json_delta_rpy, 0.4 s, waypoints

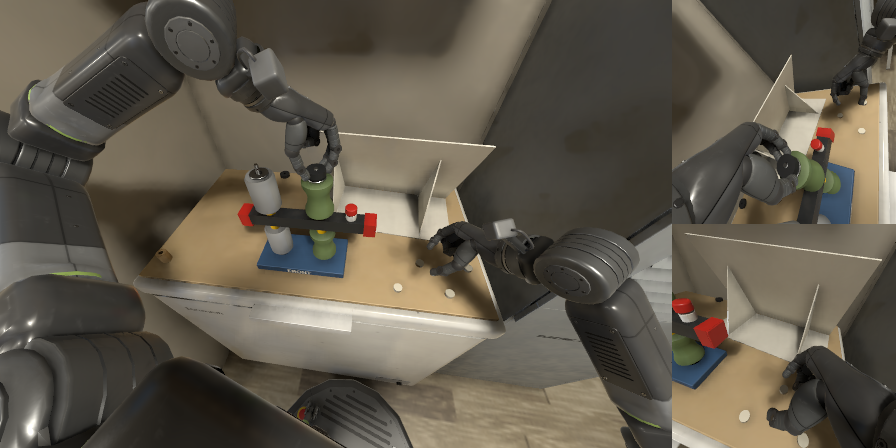R 420 -40 958, -13 49 -87, 97 26 0, 32, tips 16 15 124, 15 79 125, 6 43 74, -10 40 66, -22 39 59. L 386 205 1137, -1 1 -100, -87 49 1, 27, tips 17 -28 124, 23 -70 125, 5 -70 125, -10 -40 63, -21 -39 57. Base. Head 23 44. Camera 97 34 1357, 62 29 -73, 40 -92 -2

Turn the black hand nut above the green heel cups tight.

{"right": {"position": {"x": 0.3, "y": 0.0, "z": 0.1}, "thumb": {"thumb_x": 0.6, "thumb_y": -0.1, "thumb_z": 0.5}, "index": {"index_x": 0.0, "index_y": 0.1, "index_z": 0.0}, "middle": {"middle_x": 0.0, "middle_y": 0.0, "middle_z": 0.1}, "ring": {"ring_x": 0.0, "ring_y": 0.0, "ring_z": 0.1}, "little": {"little_x": 0.1, "little_y": 0.0, "little_z": 0.1}}, "left": {"position": {"x": 1.7, "y": 1.4, "z": -0.1}, "rotation": {"roll": -0.5, "pitch": -0.2, "yaw": -47.8}, "grip": 0.12, "thumb": {"thumb_x": 0.6, "thumb_y": -27.7, "thumb_z": -9.9}, "index": {"index_x": -1.9, "index_y": 15.4, "index_z": -3.9}, "middle": {"middle_x": -0.1, "middle_y": 15.9, "middle_z": -5.6}, "ring": {"ring_x": 0.0, "ring_y": -0.1, "ring_z": -4.8}, "little": {"little_x": 0.1, "little_y": -0.9, "little_z": -3.6}}, "base": {"forward": -0.1, "left": 0.1, "turn_left": 0.0}}
